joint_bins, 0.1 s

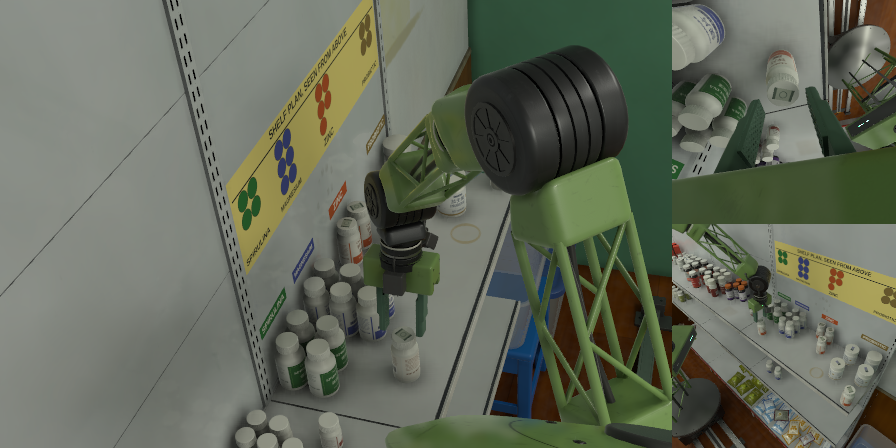R joints -2 21 116 9 50 -141, 666 56 108, -12 12 -99, -69 -73 0, 50. Torso joints 616. Base. Camera -299 449 1145, 75 -24 -61, -38 -92 -11

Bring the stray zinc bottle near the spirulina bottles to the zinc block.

128 129 129 128 125 127 123 128 128 128 128
